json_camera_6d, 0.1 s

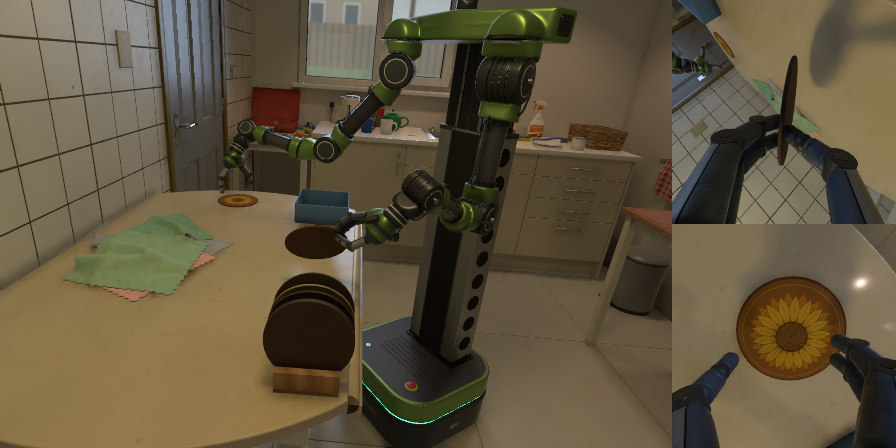R -416 -151 1704, -4 93 37, 73 -22 65, 100, tips 0 -59 145, 12 58 146, -12 58 147. L 10 27 1037, -80 19 56, -12 87 -48, 0, tips 0 6 145, 12 -9 146, -12 -8 147. Base. Camera 1342, 6 -93 -36
{"right": {"position": [-0.416, -0.151, 1.704], "rotation": [-0.683, -0.296, 0.668, 0.729, -0.220, 0.649], "gripper": 0.100, "thumb": [0.000, -0.059, 0.145], "index": [0.012, 0.058, 0.146], "middle": [-0.012, 0.058, 0.147]}, "left": {"position": [0.010, 0.027, 1.037], "rotation": [0.582, 0.453, 0.676, -0.124, 0.870, -0.477], "gripper": 0.000, "thumb": [0.000, 0.006, 0.145], "index": [0.012, -0.009, 0.146], "middle": [-0.012, -0.008, 0.147]}, "base": [0.000, 0.000, 0.000]}

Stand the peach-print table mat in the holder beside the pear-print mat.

{"right": {"position": [-0.440, -0.170, 1.751], "rotation": [-0.636, -0.315, 0.704, 0.770, -0.196, 0.608], "gripper": 0.100, "thumb": [0.000, -0.059, 0.145], "index": [0.012, 0.059, 0.146], "middle": [-0.012, 0.058, 0.147]}, "left": {"position": [-0.001, 0.026, 0.988], "rotation": [0.651, 0.523, 0.550, -0.128, 0.790, -0.600], "gripper": 0.000, "thumb": [0.000, -0.022, 0.127], "index": [0.012, 0.016, 0.131], "middle": [-0.012, 0.019, 0.132]}, "base": [0.000, 0.000, 0.000]}
